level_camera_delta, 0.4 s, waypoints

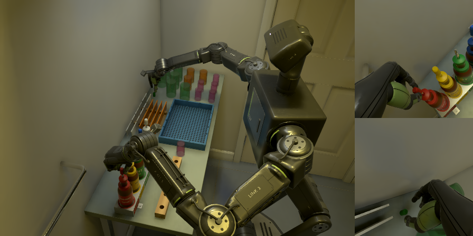R -118 964 1426, 2 100 1, -46 0 89, 20, tips 15 22 124, 15 72 126, 6 44 74, -10 40 66, -21 39 60. L -176 793 671, -4 100 2, 88 4 -47, 3, tips 16 -34 125, 16 -58 126, 7 -44 65, -10 -42 57, -22 -41 52. Base. Camera 1021, 1 64 77, 100 -2 0

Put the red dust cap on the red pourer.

R501505499500500501494t500506500i500494500m500500500r500500500l500500499 L500500500500500500497t500496499i501504499m500500501r500501501l500500500 B500500500
